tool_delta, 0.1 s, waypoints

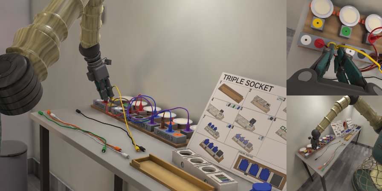R -141 493 2016, 32 92 23, 55 1 -83, 12. Camera 1422, 1 24 97, 100 -4 0

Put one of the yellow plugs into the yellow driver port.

R498497509499502497495
